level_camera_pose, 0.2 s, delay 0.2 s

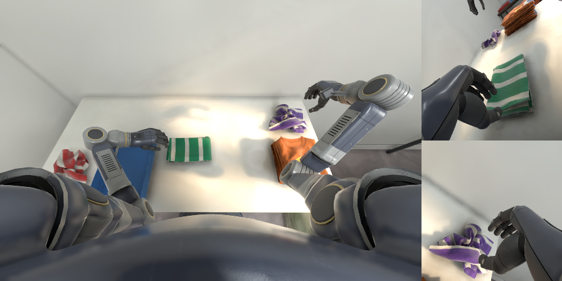R 404 433 402, 0 99 15, 1 -15 99, 47, tips 15 16 124, 21 77 126, 4 77 125, -12 78 122, -27 80 109. L -224 582 276, 33 94 11, -89 35 -29, 23, tips 15 -29 124, 21 -67 125, 4 -67 125, -13 -67 122, -27 -69 109. Base. Head 0 62. Camera 666, 0 88 47, 100 0 0
R601608350500599515501485599047t500500500i500500500m500500500r500500500l500500500 L444646319533594511411535471023t500500500i500500500m500500500r500500500l500500500 B500500500 E500500

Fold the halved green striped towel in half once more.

R601608351500599515501485599046t500499501i501500500m500499500r500500499 L445645316528594520422534447024t499501501i500501501m500500501
